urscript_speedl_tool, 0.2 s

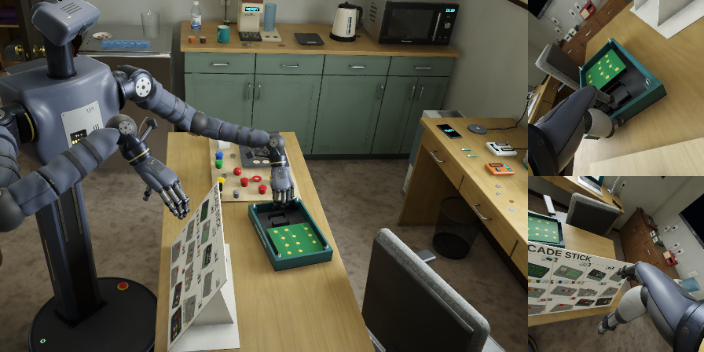R -200 779 1017, 0 100 0, 92 0 -39, 96, tips 15 -12 123, 21 106 124, 4 106 125, -13 107 122, -28 104 102. L 120 1092 1462, 1 100 -2, -29 2 96, 2, tips 17 -42 123, 26 -59 127, 4 -59 127, -14 -59 123, -27 -58 110. Base. Camera 1130, 4 55 83, 100 -7 0

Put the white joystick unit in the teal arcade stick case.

speedl(in_tool([0.000, 0.000, 0.000, 0.00, 0.00, 0.00]), a=5) # right
rq_move(0) # right
set_thumb([0.000, 0.000, 0.000]) # right
set_index([0.000, 0.000, 0.000]) # right
set_middle([0.000, 0.000, 0.000]) # right
set_ring([0.000, 0.000, 0.000]) # right
set_little([0.000, 0.000, 0.000]) # right
speedl(in_tool([-0.011, 0.056, 0.000, 0.00, 0.00, 0.00]), a=5) # left
rq_move(255) # left
set_thumb([0.000, 0.000, 0.000]) # left
set_index([0.000, 0.000, 0.000]) # left
set_middle([0.000, 0.000, 0.000]) # left
set_ring([0.000, 0.000, 0.000]) # left
set_little([0.000, 0.000, 0.000]) # left
set_base([0.000, 0.000, 0.00])
